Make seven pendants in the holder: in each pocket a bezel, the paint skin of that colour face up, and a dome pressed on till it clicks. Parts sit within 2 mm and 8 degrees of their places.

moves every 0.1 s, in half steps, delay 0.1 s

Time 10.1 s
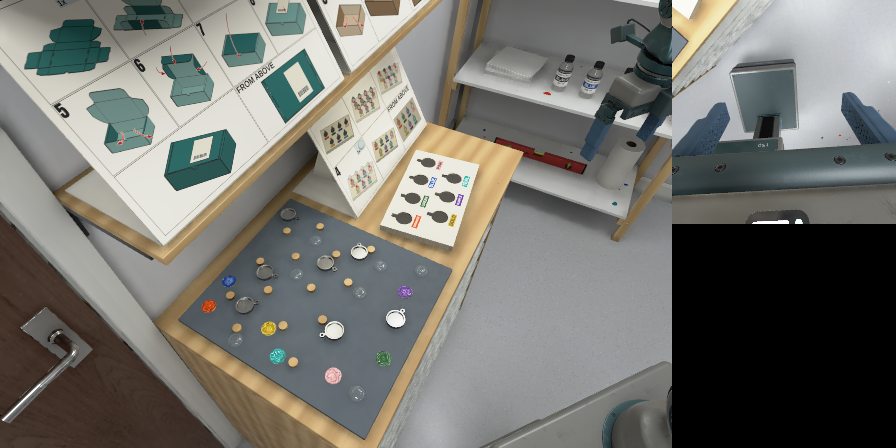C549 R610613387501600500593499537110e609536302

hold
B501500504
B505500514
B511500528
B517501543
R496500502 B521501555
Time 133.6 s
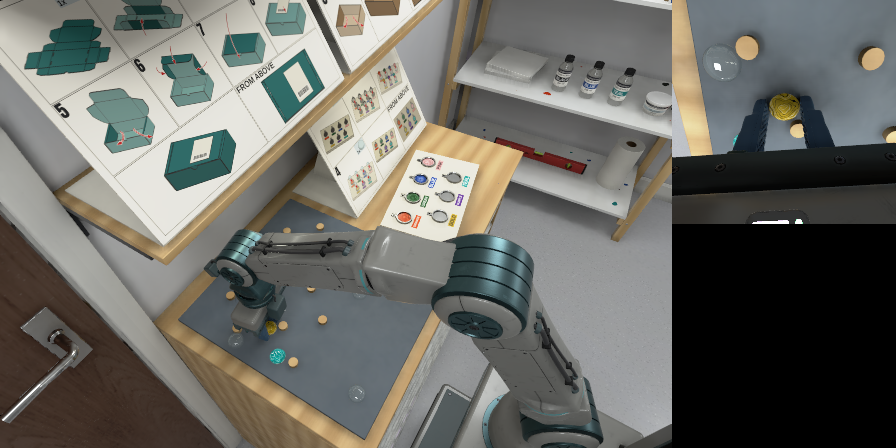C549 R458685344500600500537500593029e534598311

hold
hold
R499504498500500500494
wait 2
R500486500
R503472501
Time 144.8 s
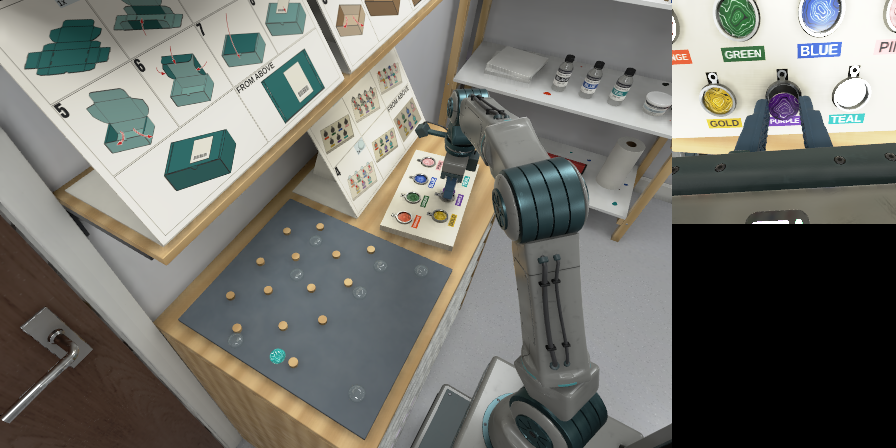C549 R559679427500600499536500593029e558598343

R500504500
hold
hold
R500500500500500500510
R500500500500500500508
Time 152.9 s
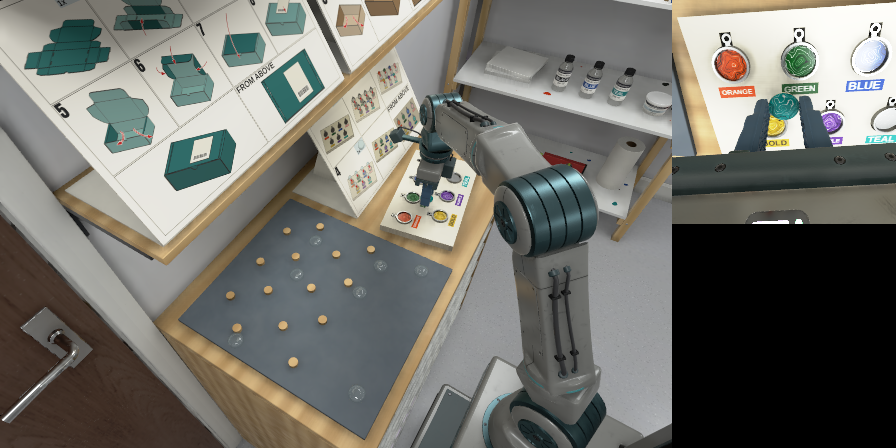C549 R546675421500600499537501593029e557595337

R568506578
R558504567
R547504556
R534502540
R522502526
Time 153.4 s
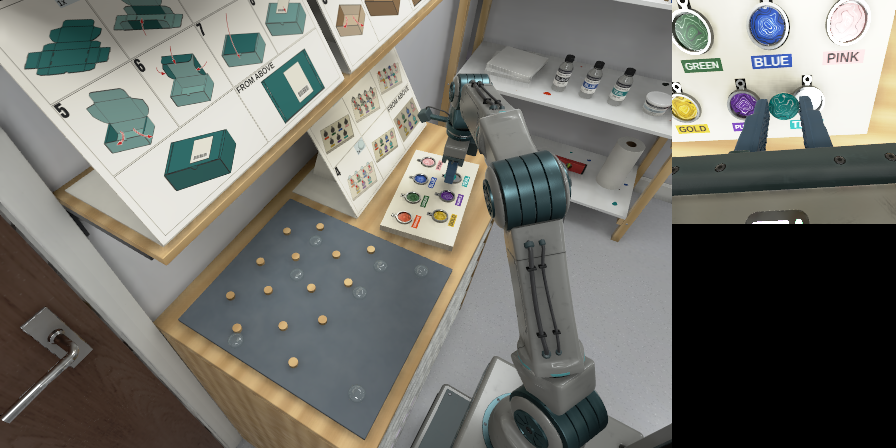C549 R562676439500600500538500593029e559603353

R512502512
R505502507
hold
hold
hold
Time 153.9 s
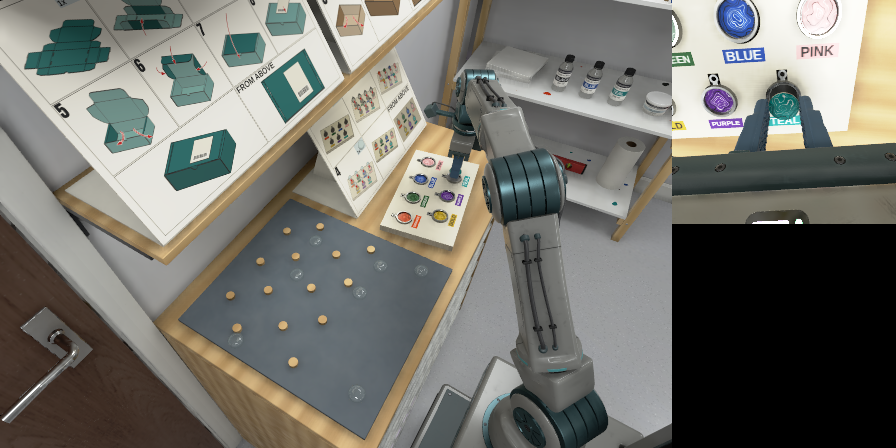C549 R566676443500600500538500593029e560605357

R501510497
R501518497
R501518497e493506503
R500512500e493506503
Re495504504
R500502500
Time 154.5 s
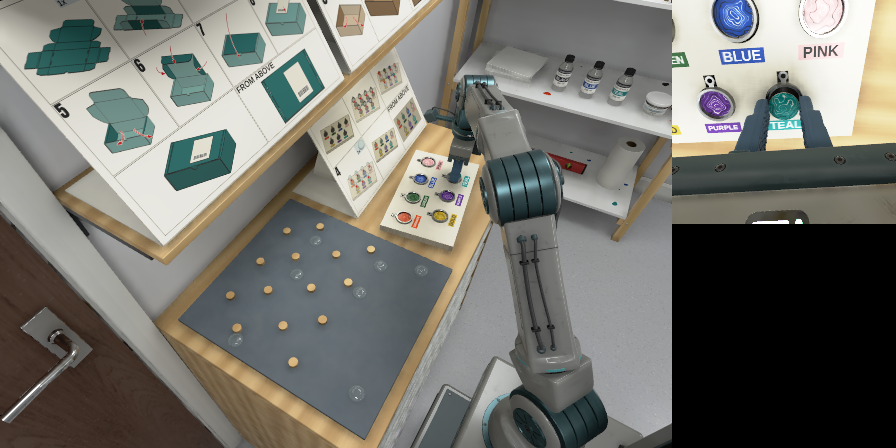C549 R566680443500600500537500593029e559606357

hold
hold
R500500500500500500510
R500500500500500500508
hold
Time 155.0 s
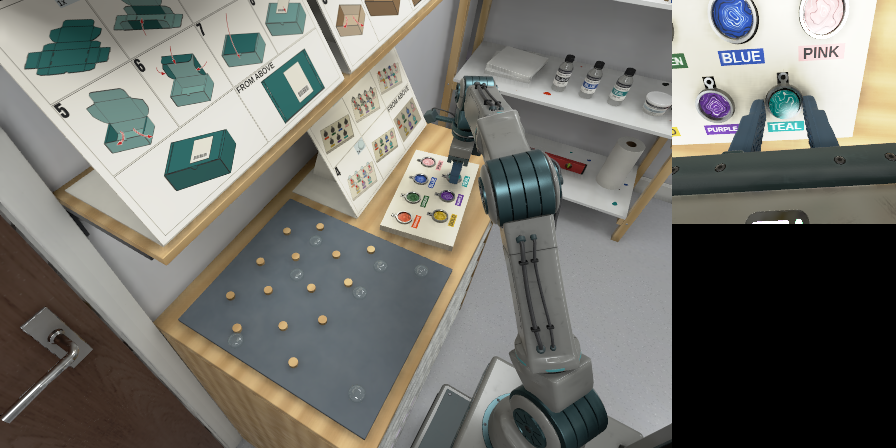C549 R566680443500600500538500593037e559606357

hold
R500498500
R500484500
R498472496
R491474478
R480486452
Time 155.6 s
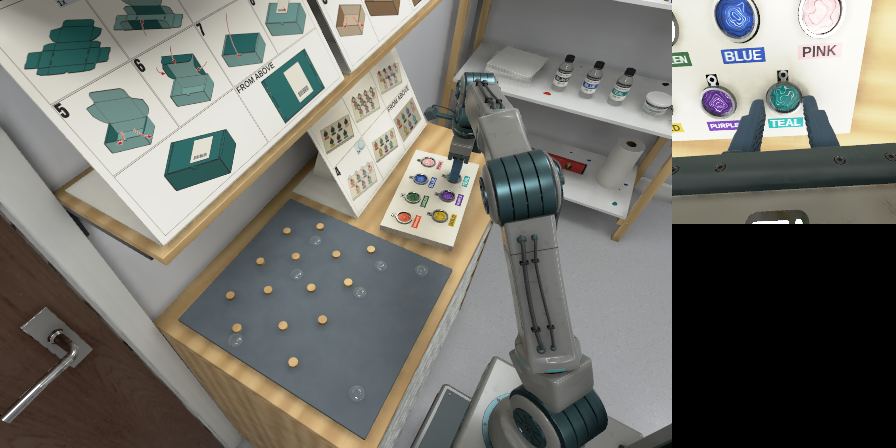C549 R566677443500600500538500593037e559605356

R468490424
R461490408
R456492397
R455496393
R455500393
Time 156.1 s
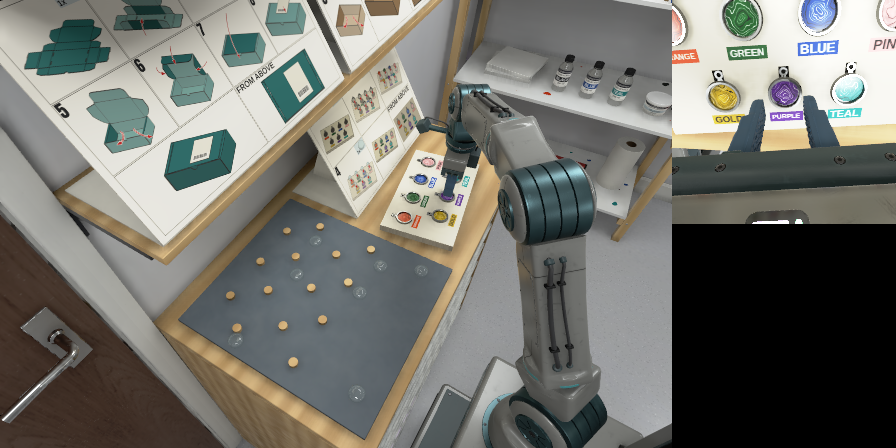C549 R558674424500600501538499593037e561595339

R455502393
R455506393
R457510392
R458514396497498499500
R459514402
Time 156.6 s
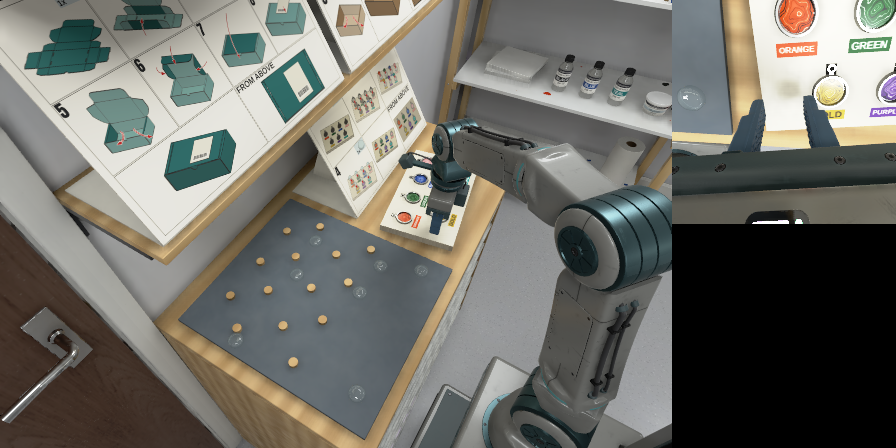C549 R545676394500600501537499593037e573587315

R464514415
R473512431
R480510452
R487508469
R493504483
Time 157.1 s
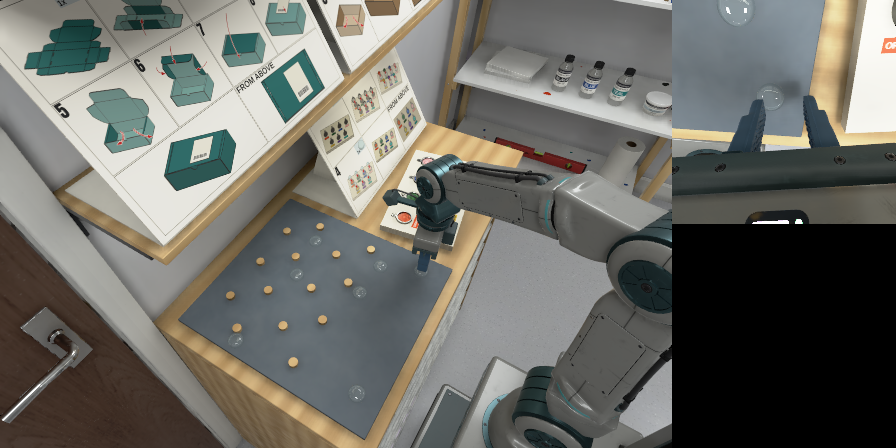C549 R538679377500600500537500593037e580586309

R496502491
hold
hold
hold
R501510502
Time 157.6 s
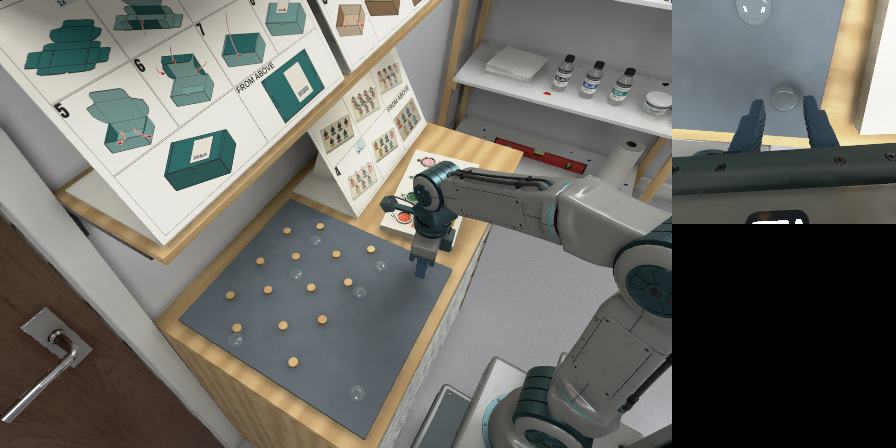C549 R536680374500600500537500593037e581586308

R501520502500502500500
R499522503
R500514500
R500506500
hold
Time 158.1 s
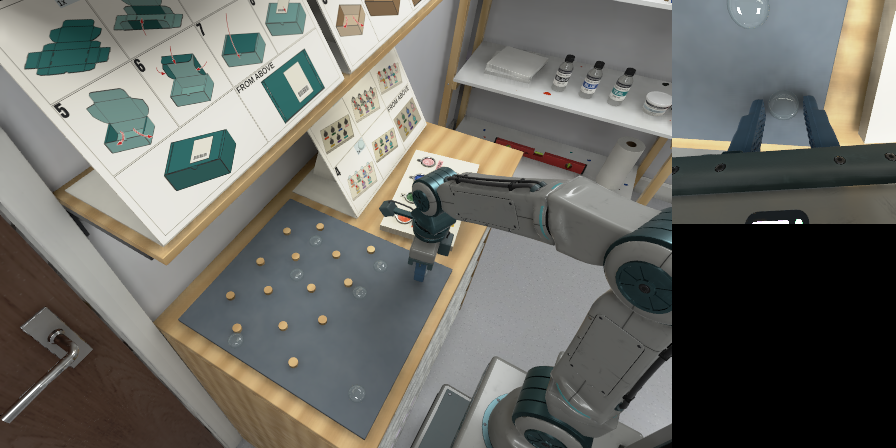C549 R536684375500600500537500593037e579586309

hold
R500500500500500500486
hold
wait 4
R500484500
R499470503
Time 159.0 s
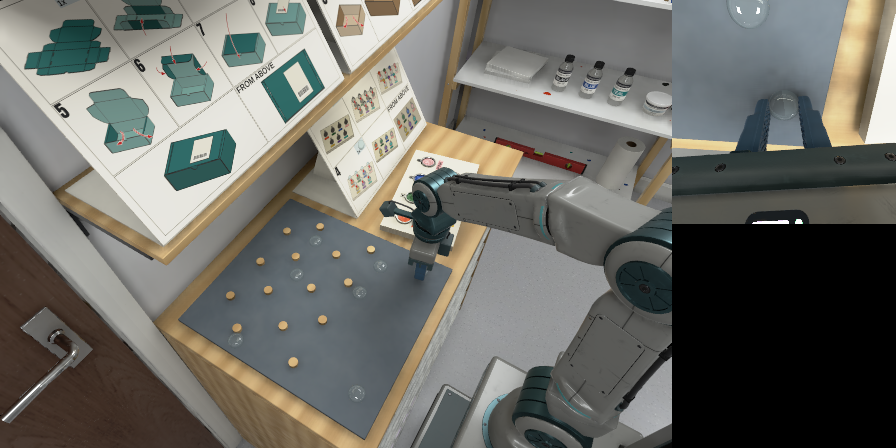C549 R536684375500600500537500593027e579586309

R496470521
R494480542500500500490
R489484567
R487482582
R485486593
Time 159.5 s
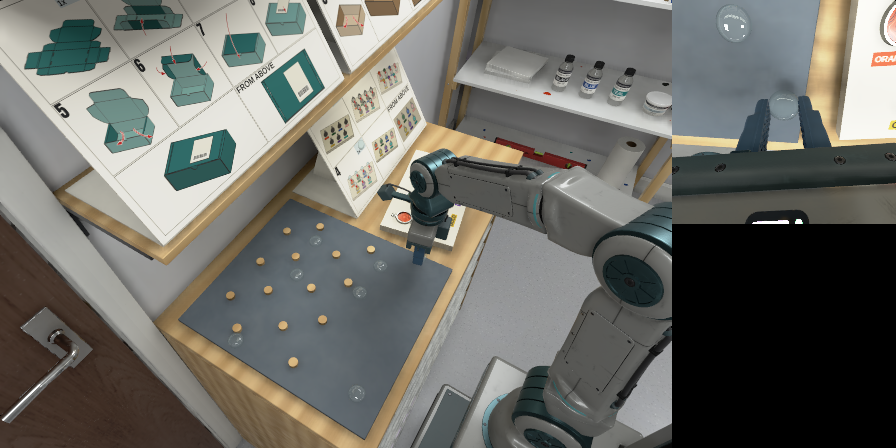C549 R535678382500600500537500593027e575586312

R485490593
R486494586
R488498575
R491500556
R493500540
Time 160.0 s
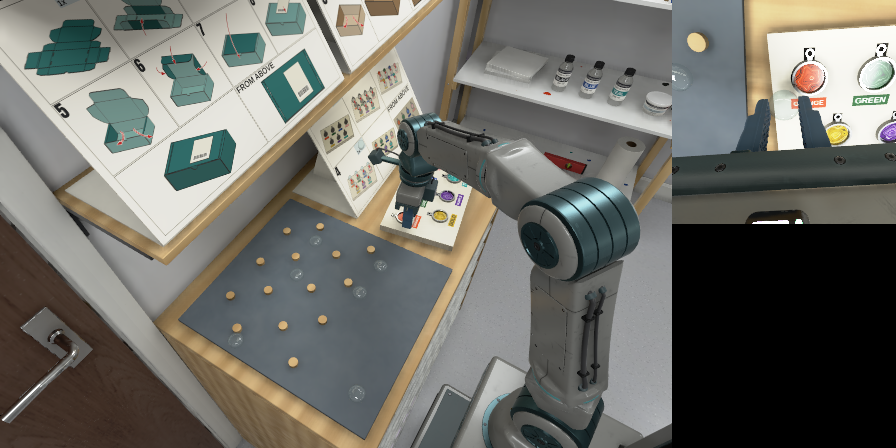C549 R532675404500600499537500593027e561591326

R497500523
R497502514
hold
R499500503
hold
